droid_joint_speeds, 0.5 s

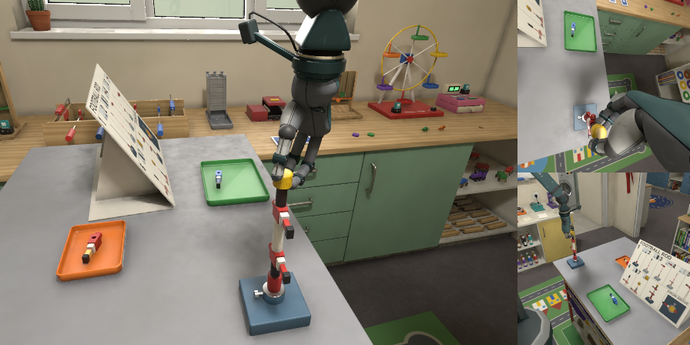R joints -72 47 97 35 128, 214 521 1054, -34 50 -80, 44 -66 -60, 24, tips 15 24 124, 24 63 126, 6 63 125. Torso joints 866. Base. Camera -160 721 1282, 81 -35 -47, -37 -93 4

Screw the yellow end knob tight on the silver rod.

[-0.09, -0.02, 0.04, -0.03, 1.20, 0.89, -0.004, -0.020, 0.003, 0.002, 0.017, 0.004, 0.001, 0.013, 0.004, 0.000, 0.000, 0.000, 0.000]
